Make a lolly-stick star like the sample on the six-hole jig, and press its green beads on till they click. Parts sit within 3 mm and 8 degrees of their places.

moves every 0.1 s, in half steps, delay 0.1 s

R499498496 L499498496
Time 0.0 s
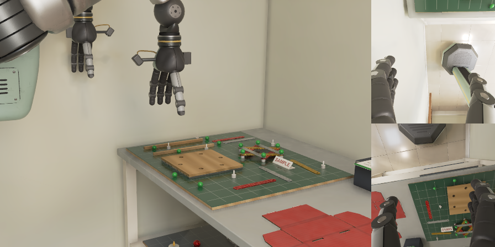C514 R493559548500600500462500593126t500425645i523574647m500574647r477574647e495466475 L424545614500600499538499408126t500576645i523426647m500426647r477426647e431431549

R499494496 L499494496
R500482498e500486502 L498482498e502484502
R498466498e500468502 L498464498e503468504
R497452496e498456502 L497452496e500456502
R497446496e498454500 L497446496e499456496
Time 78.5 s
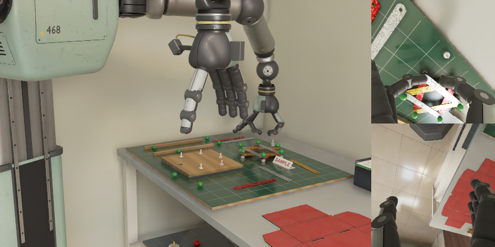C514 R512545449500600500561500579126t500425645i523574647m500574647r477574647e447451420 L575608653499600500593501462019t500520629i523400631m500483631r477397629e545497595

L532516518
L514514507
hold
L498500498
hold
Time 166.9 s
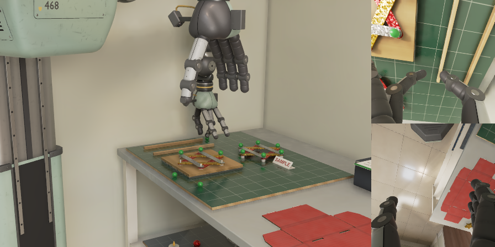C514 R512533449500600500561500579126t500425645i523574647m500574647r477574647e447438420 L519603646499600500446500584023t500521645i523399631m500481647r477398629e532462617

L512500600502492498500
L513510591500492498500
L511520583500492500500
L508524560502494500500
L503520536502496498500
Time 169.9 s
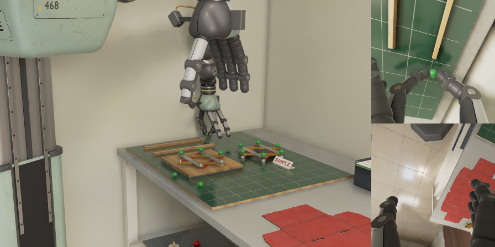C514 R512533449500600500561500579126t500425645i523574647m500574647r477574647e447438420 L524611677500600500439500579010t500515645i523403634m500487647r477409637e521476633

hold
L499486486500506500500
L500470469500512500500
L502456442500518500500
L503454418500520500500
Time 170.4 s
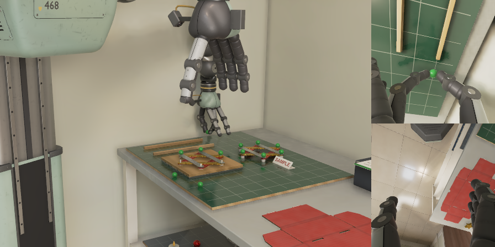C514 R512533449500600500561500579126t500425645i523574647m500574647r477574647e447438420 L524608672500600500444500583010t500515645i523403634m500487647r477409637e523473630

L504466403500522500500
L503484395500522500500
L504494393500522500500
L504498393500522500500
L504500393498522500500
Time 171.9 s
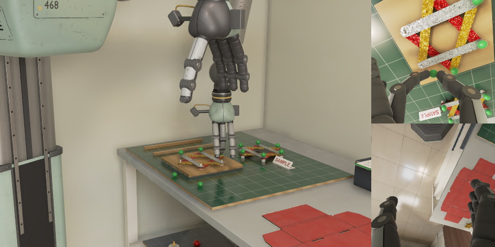C514 R512533449500600500561500579126t500425645i523574647m500574647r477574647e447438420 L529604596500600500498500600010t500515645i523403634m500487647r477409637e546458583

L499512474500510500500e507536423
Le501512475
hold
hold
hold
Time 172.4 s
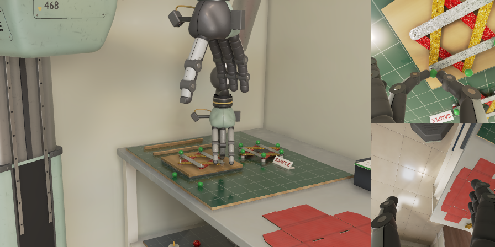C514 R512533449500600500561500579126t500425645i523574647m500574647r477574647e447438420 L529606592500600500504500600010t500515645i523403634m500487647r477409637e549466564

hold
hold
L497496496
hold
hold
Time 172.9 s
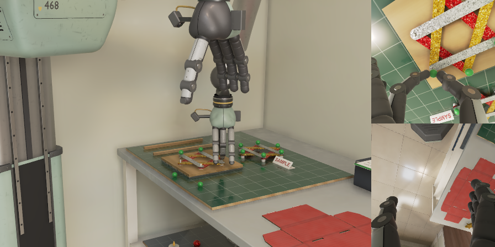C514 R512533449500600500561500579126t500425645i523574647m500574647r477574647e447438420 L530606592500600500504500600010t500515645i523403634m500487647r477409637e549466564

hold
hold
L498500498
L496502499e500508492
L496504501e501510485
L496504501e501514484
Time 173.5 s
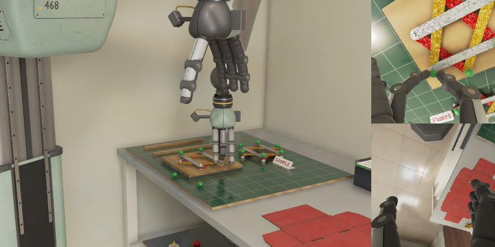C514 R512533449500600500561500579126t500425645i523574647m500574647r477574647e447438420 L529607592500600500504500600010t500515645i523403634m500487647r477409637e549467563

L498506500e501512485
L498506498e500512492
L498502498e500506492
Le499504496
hold
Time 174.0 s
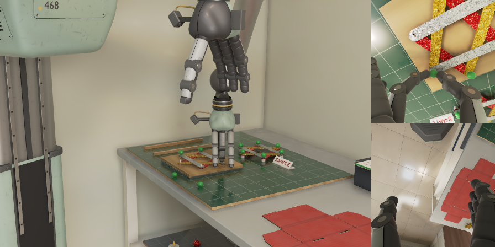C514 R512533449500600500561500579126t500425645i523574647m500574647r477574647e447438420 L529608592500600500504500600010t500515645i523403634m500487647r477409637e549469561

hold
hold
hold
L496498501
L496498503
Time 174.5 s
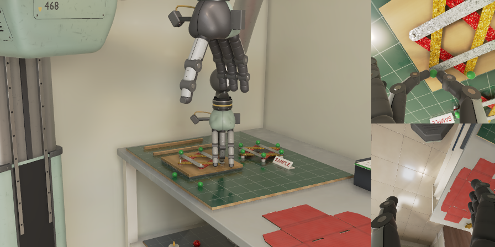C514 R512533449500600500561500579126t500425645i523574647m500574647r477574647e447438420 L529608592500600500504500600010t500515645i523403634m500487647r477409637e549469561

hold
hold
hold
L498500498t500498499m500502499
L498502498t500499500m500501500
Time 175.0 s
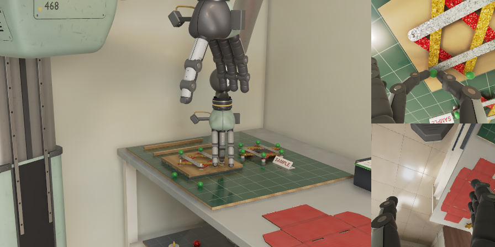C514 R512533449500600500561500579126t500425645i523574647m500574647r477574647e447438420 L529608592500600500504500600010t500515645i523403634m500487647r477409637e549469561

Lt500501500m500499500
hold
Lt500502500m500499500
Lt500502500m500499500e499504496
Lt500505500m500495500r500499500e499508486
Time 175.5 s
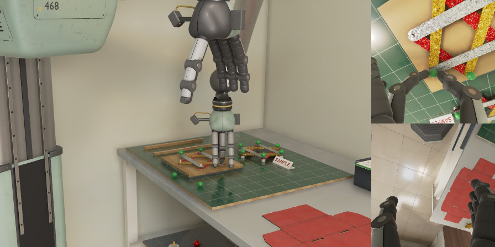C514 R512533449500600500561500579126t500425645i523574647m500574647r477574647e447438420 L529609592500600500504500600013t500517645i523403634m500485647r477409637e549470561

L496494501t500501500i500497497m500499500r500494496e499506476
L498484500t500503500i500496496m500496500r500492494e498498478
L498476498t500503500i500495496m500497500r500492494e495492476
L492474489r500494495e493492457
L485476477i500497498e489502439
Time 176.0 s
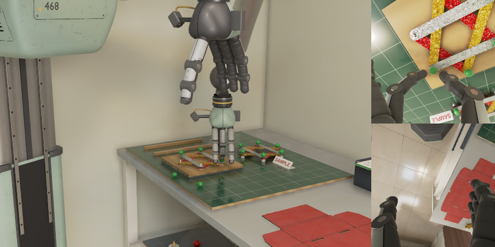C514 R512533449500600500561500579126t500425645i523574647m500574647r477574647e447438420 L529605592500600500504500600022t500521645i523399631m500481647r477400631e548470557

L474484452498500500500r500499499e482516414
L463494432r500497497e469530388
L457498421e453536371
L453498412i500499499e434538356
L451498410e410538353
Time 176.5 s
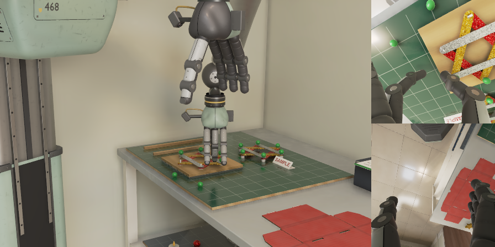C514 R512533449500600500561500579126t500425645i523574647m500574647r477574647e447438420 L520603574500600500504500600024t500522645i523398630m500480647r477400631e538477524

L452504414e394540361
L458510427e408524403
L468522445e436514440
L483524467e463512471
L493522487e485512487
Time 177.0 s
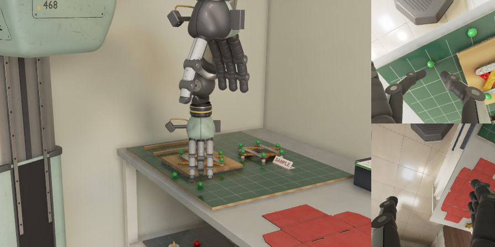C514 R512533449500600500561500579126t500425645i523574647m500574647r477574647e447438420 L511606557500600501504499600024t500522645i523399630m500480647r477400631e519483502

L497512496i500498498e494510499
Le498502500
hold
hold
L500510502
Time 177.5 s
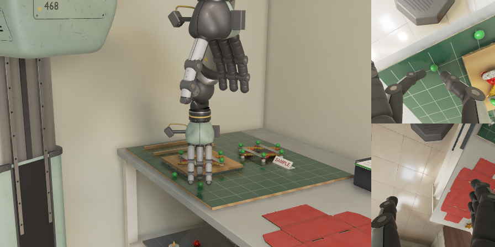C514 R512533449500600500561500579126t500425645i523574647m500574647r477574647e447438420 L511608556500600500504500600024t500522645i523399631m500480647r477400631e517485500

L501522504
L501526504
L498524500t500497500i500498498m500503500r500498498
L498518500t500494500m500506500
L498510500
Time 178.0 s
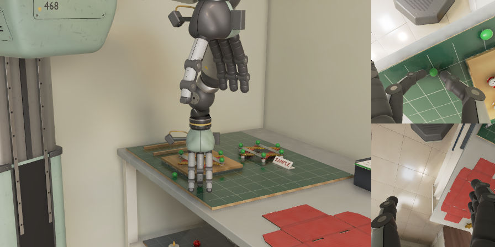C514 R512533449500600500561500579126t500425645i523574647m500574647r477574647e447438420 L511614556500600500504500600022t500521645i523399631m500481647r477400632e517489501

Lt500494500i500498498m500506500
Lt500494500m500506500r500497497
Lt500494500m500506500
Lt500497499m500504499
Lt500496498i500500499m500506497r500499499
Li500502501r500501500
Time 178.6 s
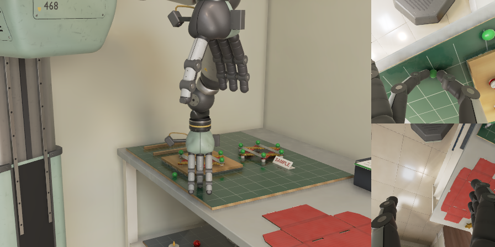C514 R512533449500600500561500579126t500425645i523574647m500574647r477574647e447438420 L511615557500600501504499600010t500515646i523400632m500487648r477401632e517490501

Li500502502r500501501
Lr500501500
L498494500
L498488500i500500499r500500499
L498480502r500504503
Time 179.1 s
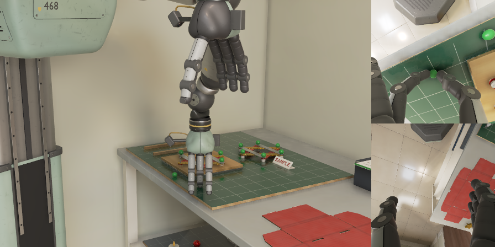C514 R512533449500600500561500579126t500425645i523574647m500574647r477574647e447438420 L511614556500600500504500600010t500515645i523404635m500487647r477404634e517490501

L498478502
L498486500
hold
L498498500
L498498500
L498496502
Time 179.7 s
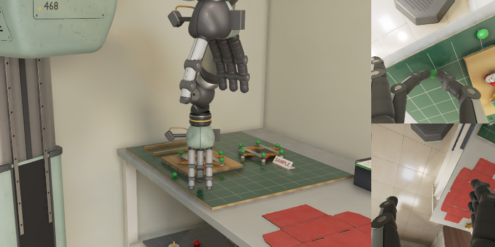C514 R512533449500600500561500579126t500425645i523574647m500574647r477574647e447438420 L511611556500600500504500600010t500515645i523409638m500487647r477408638e517487501

L499486513498498500500
L499476527500494500500
L502468549500490500500
L502466569500488500500e549504549
L503478583500488500500e541538551
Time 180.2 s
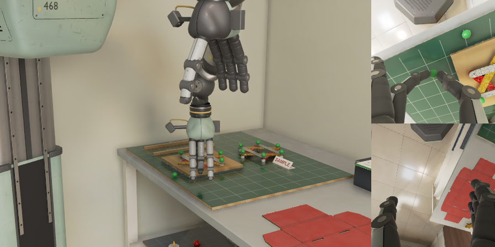C514 R512533449500600500561500579126t500425645i523574647m500574647r477574647e447438420 L512606564500600500498500600010t500515645i523409638m500487647r477408638e522486505

L502492587500488500500e528568547
L501502575500488500500e527560550
L502504557500488500500
L501508533
L497510515500496498500
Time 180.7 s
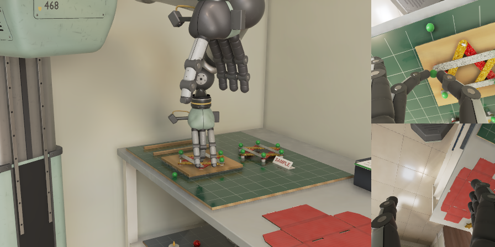C514 R512533449500600500561500579126t500425645i523574647m500574647r477574647e447438420 L513605583499600500487500599010t500515645i523409638m500487647r477408638e532497519

hold
hold
hold
hold
L498500500
L498502500
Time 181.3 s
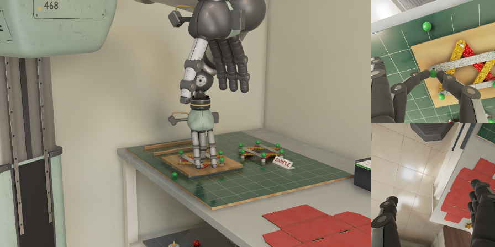C514 R512533449500600500561500579126t500425645i523574647m500574647r477574647e447438420 L513606583500600500486500599010t500515645i523409638m500487647r477408638e533499522

L498504500
L498504498
L498504498
L498504500
L498502500
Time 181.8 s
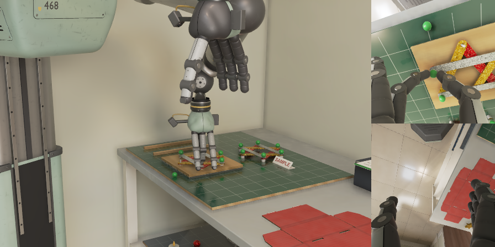C514 R512533449500600500561500579126t500425645i523574647m500574647r477574647e447438420 L513607583500600500486500599010t500515645i523409638m500487647r477408638e533500522

L498500500
hold
hold
L496500501t500497499i500496497m500504499r500501500
L496502501t500499500i500499499m500501500r500501500
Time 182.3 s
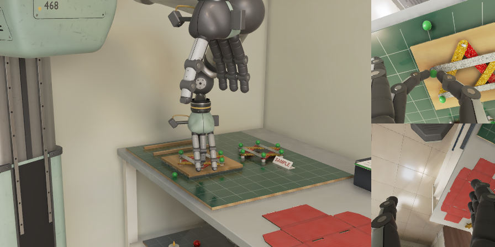C514 R512533449500600500561500579126t500425645i523574647m500574647r477574647e447438420 L513608583500600500486500599010t500515645i523409638m500487647r477408638e533501522

Lt500501500i500499500m500499500r500499500
Lr500499500
Lt500501500m500499500
Lt500501500i500499500
Lt500503500i500502501m500497500
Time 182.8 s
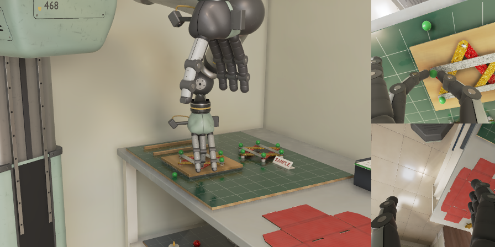C514 R512533449500600500561500579126t500425645i523574647m500574647r477574647e447438420 L513608583500600500486500599013t500516646i523409638m500486647r477408638e533501522

L496494499t500501500i500501501m500499500r500499499
L487484495500496500500t500504499i500497498m500496499r500496497
L471476490500492500500t500504499i500491493m500495499r500493494
L445474481500488500500i500494495r500492493e473512467
L425480475500484500500i500496496m500497500r500493494e461528461
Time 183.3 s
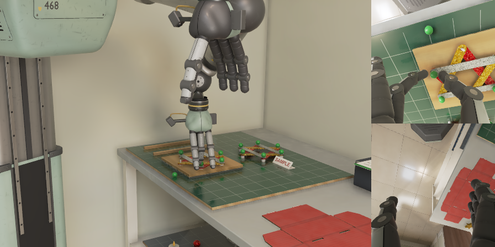C514 R512533449500600500561500579126t500425645i523574647m500574647r477574647e447438420 L509605582500600500482500598021t500520645i523407637m500482646r477404635e531501519

L423498473500482500500i500495496r500495496
L438516476500484500500i500490492
L460522486498490500500i500489491r500498499
L480520494i500492493
L494512499500498500500
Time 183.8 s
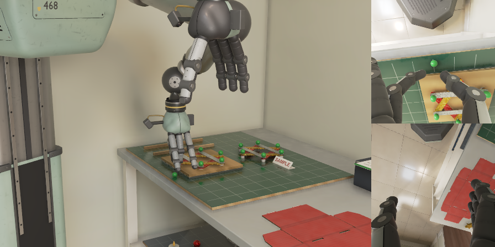C514 R512533449500600500561500579126t500425645i523574647m500574647r477574647e447438420 L494606576500600500471500596024t500522645i523401633m500480646r477398630e524507514

hold
hold
hold
hold
hold
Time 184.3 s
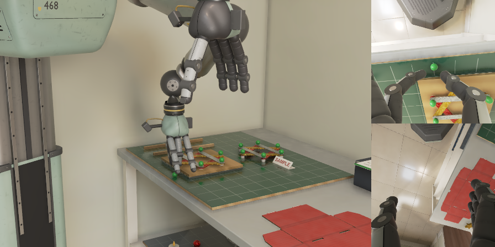C514 R512533449500600500561500579126t500425645i523574647m500574647r477574647e447438420 L494608576500600500470500595024t500522645i523397629m500480646r477397629e523508513

L498500502
L499500504
hold
hold
hold
L498508500
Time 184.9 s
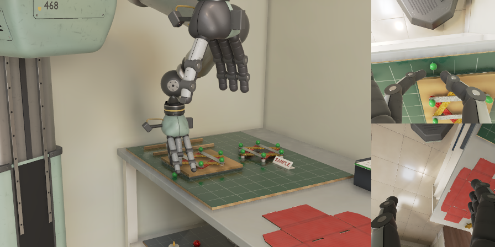C514 R512533449500600500561500579126t500425645i523574647m500574647r477574647e447438420 L494608576500600500470500595024t500522645i523397629m500480646r477397629e523508513

L496520499
L496526501
L498526500t500499500m500501500
L498518500t500495500m500505500
L498510500
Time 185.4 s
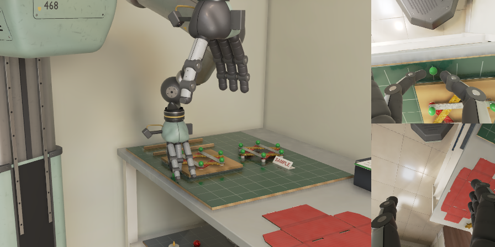C514 R512533449500600500561500579126t500425645i523574647m500574647r477574647e447438420 L494613576500600500470500595024t500522645i523397629m500480646r477397629e520512512

Lm500505500
Lt500495500m500505500
Lm500505500
Lt500495500m500505500
Lt500499499m500502499
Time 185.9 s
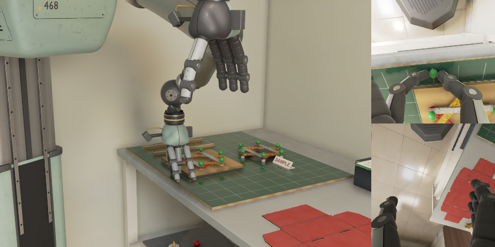C514 R512533449500600500561500579126t500425645i523574647m500574647r477574647e447438420 L494615576500600500470500595012t500516645i523397629m500486647r477397629e520512512

Lt500497499i500504503m500505498r500502502
Li500506505r500504503
Lt500496499i500506505m500506498r500505504
L498494500i500505504r500504503
L498486500i500506504r500506504
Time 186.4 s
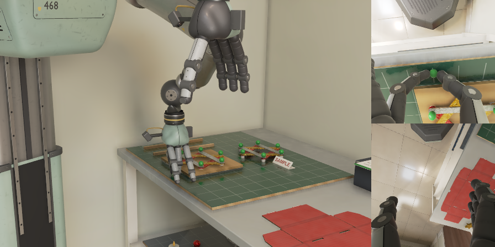C514 R512533449500600500561500579126t500425645i523574647m500574647r477574647e447438420 L494615576500600500470500595011t500516645i523402633m500487647r477401632e520512512

L498480500i500505504r500506505
L498480500
L498486500
Li500502501r500500499
Li500501500r500498498
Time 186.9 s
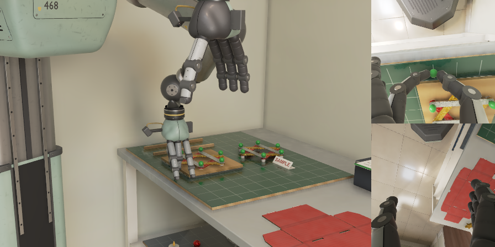C514 R512533449500600500561500579126t500425645i523574647m500574647r477574647e447438420 L494611576500600500470500595010t500515645i523408637m500487647r477407637e521510512

hold
L498496502r500502501
L500486512
L503474526e520504527
L510464549e542506555
